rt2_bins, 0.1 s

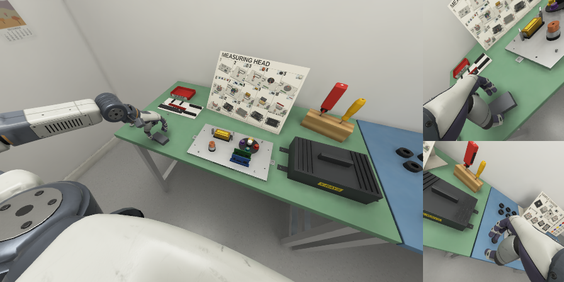R 395 -456 188, 0 0 -100, 98 -21 0, 28, tips 15 26 125, 24 68 125, 7 68 125, -10 40 66, -21 40 59. L 439 428 46, 0 0 -100, -98 21 0, 52, tips 15 -13 124, 24 -80 125, 6 -80 125, -10 -40 66, -21 -39 59. Base. Head 23 49. Camera 122 30 507, 60 26 -76, 39 -92 0

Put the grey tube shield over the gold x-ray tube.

0 128 128 128 128 128 128 182 128 128 128 128 128 128 128 128 128 128 128 128 128 128 128 129 128 123 128 128 128 118 128 128 128 128 128 128 128 128 128 128 128 128 128 128 128 128 128 128 128 128
